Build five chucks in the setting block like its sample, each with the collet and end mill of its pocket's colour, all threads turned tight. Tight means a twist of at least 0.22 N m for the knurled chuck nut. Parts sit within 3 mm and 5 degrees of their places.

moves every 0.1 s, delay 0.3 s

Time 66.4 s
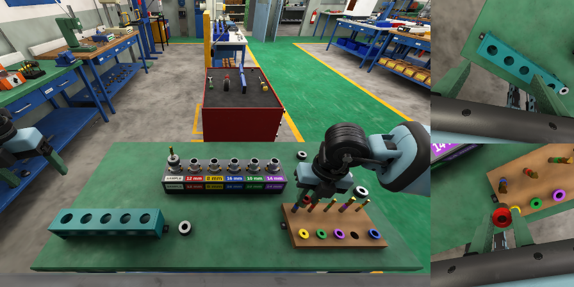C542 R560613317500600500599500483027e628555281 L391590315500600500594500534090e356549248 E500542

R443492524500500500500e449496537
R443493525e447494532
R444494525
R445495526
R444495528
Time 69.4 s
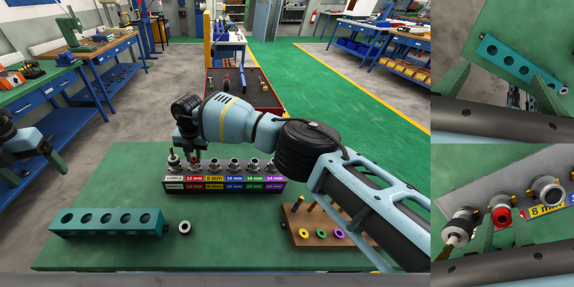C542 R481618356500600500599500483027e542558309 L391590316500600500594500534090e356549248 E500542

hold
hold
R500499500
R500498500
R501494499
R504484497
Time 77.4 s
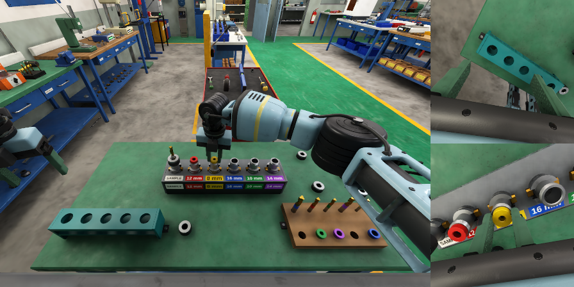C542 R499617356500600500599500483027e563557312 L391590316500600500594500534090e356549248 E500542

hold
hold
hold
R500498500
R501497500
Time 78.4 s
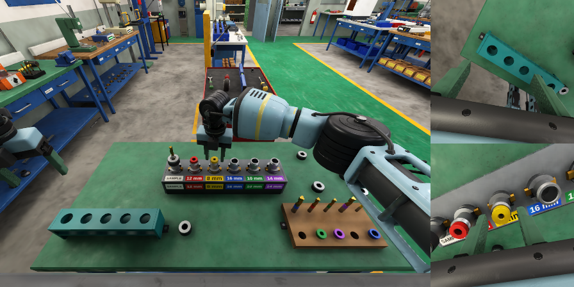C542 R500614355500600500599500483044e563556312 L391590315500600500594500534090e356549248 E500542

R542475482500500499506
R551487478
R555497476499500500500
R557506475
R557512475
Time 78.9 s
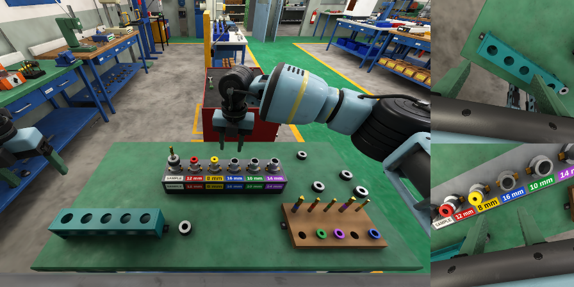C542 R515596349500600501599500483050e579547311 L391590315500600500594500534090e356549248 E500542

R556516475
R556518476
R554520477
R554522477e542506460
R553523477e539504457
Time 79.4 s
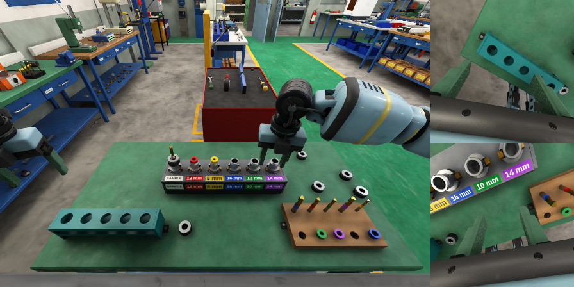C542 R546601336500600501599500483050e610550298 L391590315500600500594500534090e356549248 E500542

R552523478
R552524478
R552525478
R551525478
R551526478
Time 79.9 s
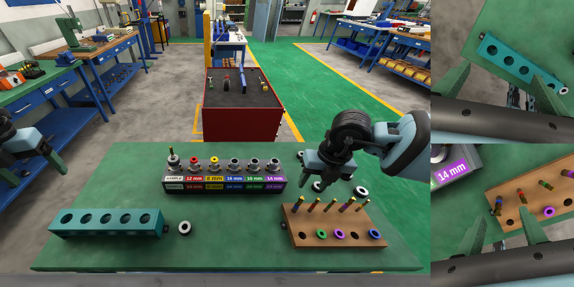C542 R576613323500600501599500483050e632553275 L391590315500600500594500534090e356549248 E500542

R552526478500500500500
R552526479
R549525480
R547523480
R537517484
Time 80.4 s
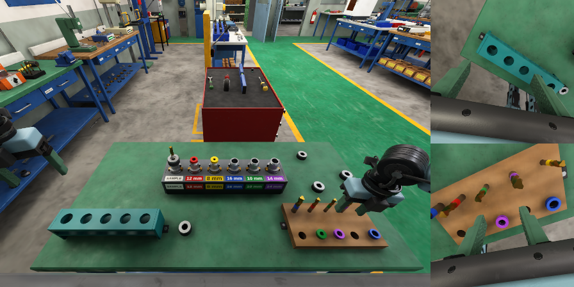C542 R604627311500600500599500483050e644554249 L391590315500600500594500534090e356549248 E500542

R526511489
R514506495
hold
R500500500
hold
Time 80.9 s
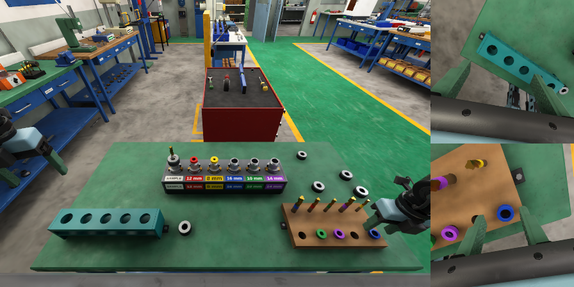C542 R624637302500600500599500483050e646552235 L391590315500600500594500534090e356549248 E500542

R500500500
R499505498
R498511496
R499512497
R499510499500500500469
R500506500
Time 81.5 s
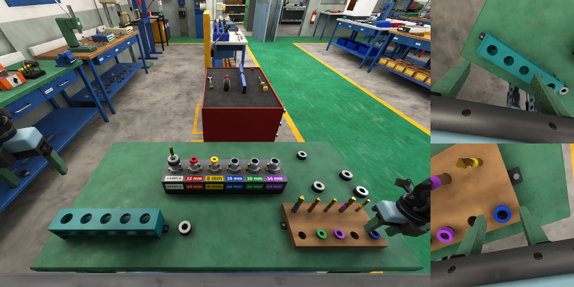C542 R625639302500600500599500483050e646552235 L391590315500600500594500534090e356549248 E500542

R500502500
hold
hold
hold
R500500500500500500490
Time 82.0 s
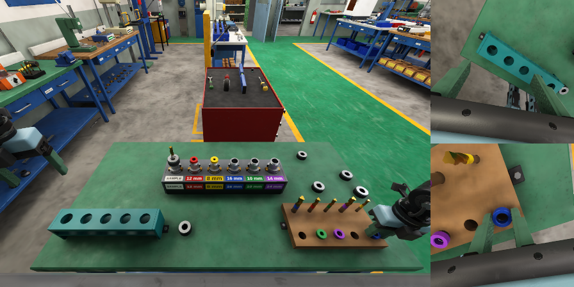C542 R624642301500600500599500483027e646553236 L391590315500600500594500534090e356549248 E500542

R500499500
R500497500
R500487500
R499474501
R493464504
R485460507
R471462515
R458467522
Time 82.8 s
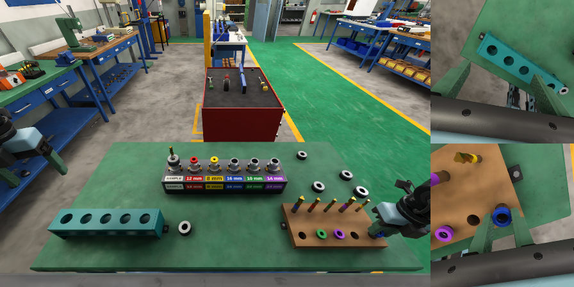C542 R624636301500600500599500483027e646551233 L391590315500600500594500534090e356549248 E500542

R450473526e494504542
R446478528
R445482529
R444486528
R443487529
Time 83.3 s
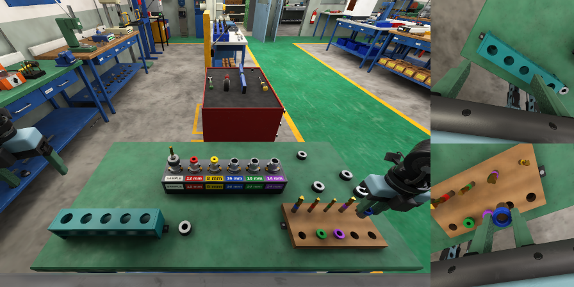C542 R606617310500600500599500483027e645552244 L391590315500600500594500534090e356549248 E500542

R443488529e470499555
R443490529e465497553
R443491530
R443492530
R443495530
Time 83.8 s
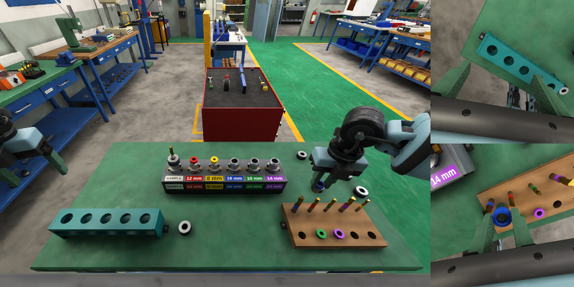C542 R576609326501600500599499483027e633553274 L391590315500600500594500534090e356549248 E500542

R443496530
R443497530
R445500529
R448503527
R459504522
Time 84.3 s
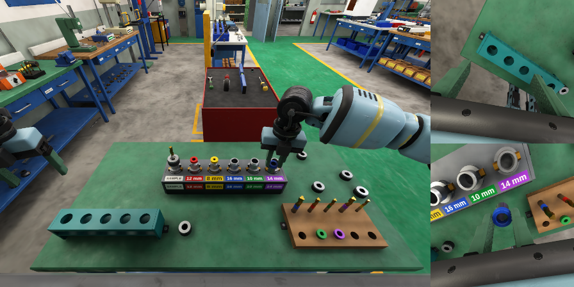C542 R541605344500600500599499483027e601553303 L391590315500600500594500534090e356549248 E500542

R472504515
R486503508
R496502503
hold
hold
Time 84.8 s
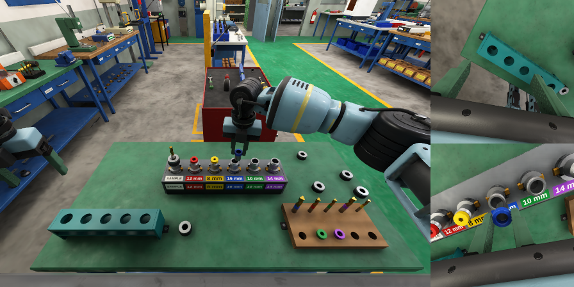C542 R519606355500600500599500483027e582553310 L391590315500600500594500534090e356549248 E500542

hold
hold
R500503500
R501507500
R501509500
R500510500
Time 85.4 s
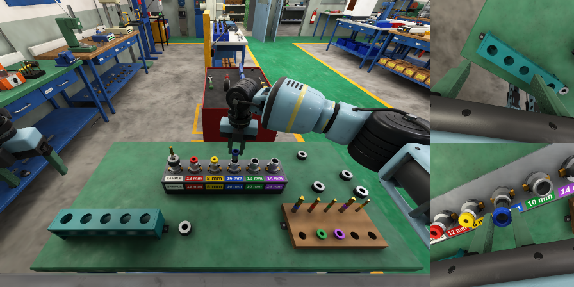C542 R518607356500600500599500483027e580554310 L391590315500600500594500534090e356549248 E500542

R500513500
R500517500
R500515500
R500511500
R500505500
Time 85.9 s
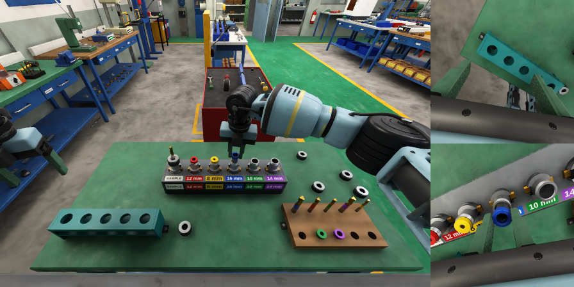C542 R518612356500600500599500483027e580556310 L391590315500600500594500534090e356549248 E500542

R500502500
hold
hold
R500501500500500500517
hold
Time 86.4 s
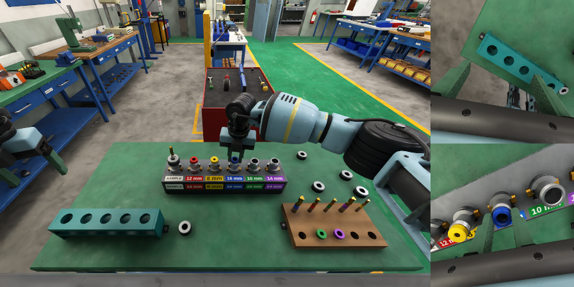C542 R518617356500600500599500483027e580559310 L391590315500600500594500534090e356549248 E500542

hold
hold
R500499500
R500498500
R501491499
R502479497
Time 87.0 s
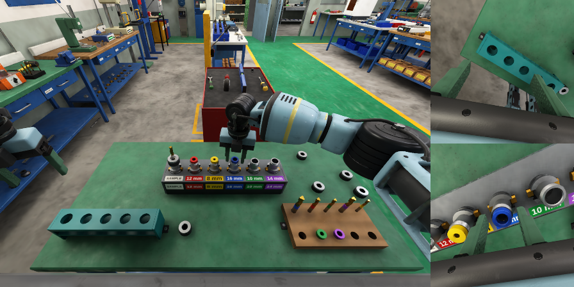C542 R518618356500600500599500483044e580559310 L391590315500600500594500534090e356549248 E500542

R507473492
R513476484
R523486474500500500506
R532498464e543496485
R538510458499500500500
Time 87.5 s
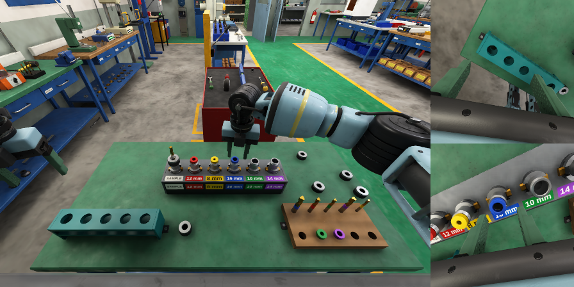C542 R520609353500600500599500483044e583555309 L391590315500600500594500534090e356549248 E500542

R540518456
R540523457
R540526459
R540528460
R541528461
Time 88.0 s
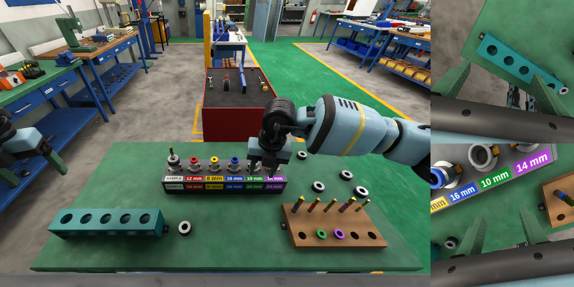C542 R539611333500600501599500483050e606555300 L391590315500600500594500534090e356549248 E500542

R542529463
R542528465
R543527469499500500500
R545524473
R540518480
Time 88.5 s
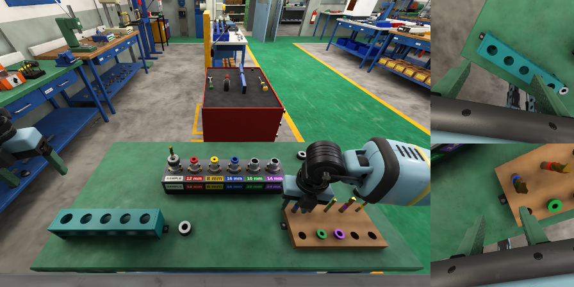C542 R562627312501600501599500483050e628560280 L391590315500600500594500534090e356549248 E500542

R530511489
R518506496
R508502499
hold
hold
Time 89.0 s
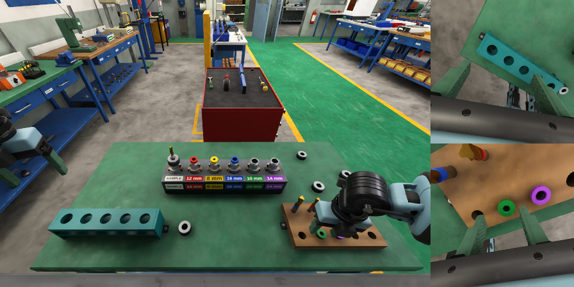C542 R582637301501600500599499483050e641560257 L391590315500600500594500534090e356549248 E500542

hold
R499506502
R499513503500500501500
R500514502
R500510501501500500469
R500505500
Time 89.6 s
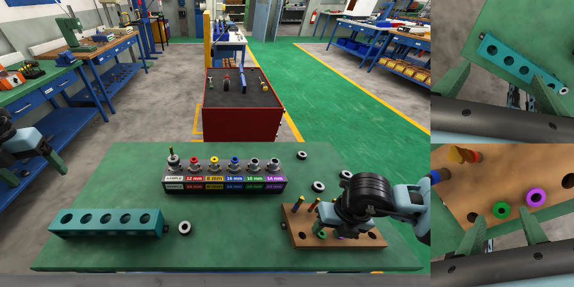C542 R583638301501600500599499483050e641560256 L391590315500600500594500534090e356549248 E500542

R500501500500500500500
hold
hold
hold
hold
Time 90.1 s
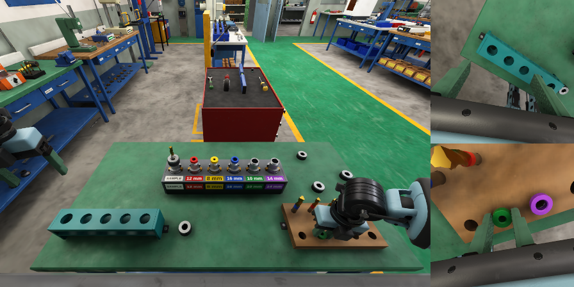C542 R583643301500600500599500483027e641561257 L391590315500600500594500534090e356549248 E500542

R500499500
R500496500
R500484500
R499471501
R496458504e502485499
R492450510e499484507
R483452521
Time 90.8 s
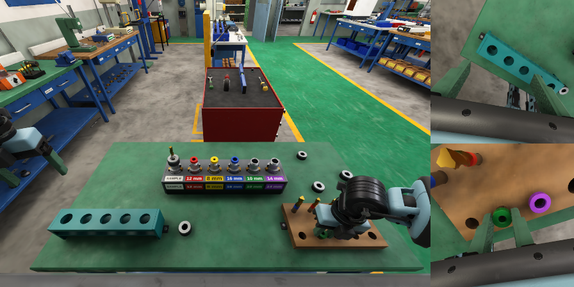C542 R583640301500600500599500483027e641560256 L391590315500600500594500534090e356549248 E500542

R474460531
R467469540
R463477545
R460484547
R460488548e460495548
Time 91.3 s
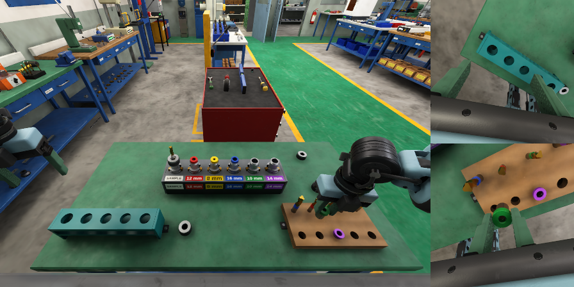C542 R576616310500600500599500483027e638554265 L391590315500600500594500534090e356549248 E500542

R460492548
R460495548
R462498546501500500500
R464500543
R473501533
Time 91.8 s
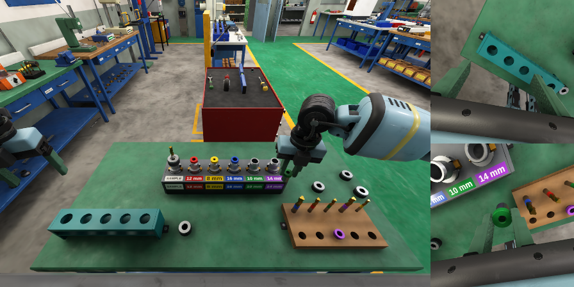C542 R552607338500600499599500483027e613552296 L391590315500600500594500534090e356549248 E500542

R482500523
R492500512
R498500503501500500500
R501501500
hold
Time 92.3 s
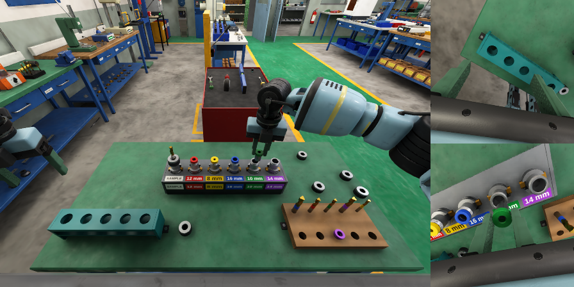C542 R537606355499600499599500483027e597552305 L391590315500600500594500534090e356549248 E500542

hold
hold
R501504499500500499500
R501508498
R500510498
R500511500
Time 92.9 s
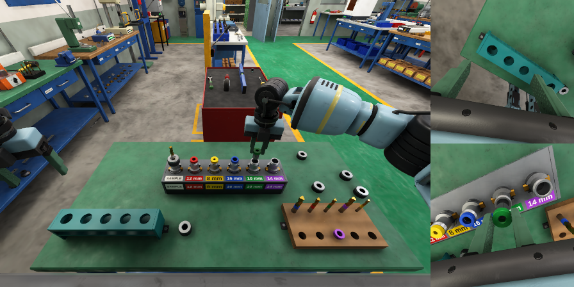C542 R537607356499600500599501483027e596553305 L391590315500600500594500534090e356549248 E500542

R500514500
R500516500
R501516500
R501511500
R500505500
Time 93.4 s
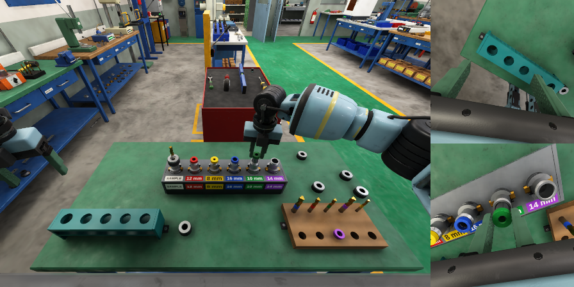C542 R537612355500600500599500483027e596555305 L391590315500600500594500534090e356549248 E500542

hold
R500500499
hold
R500500500500500500517
hold
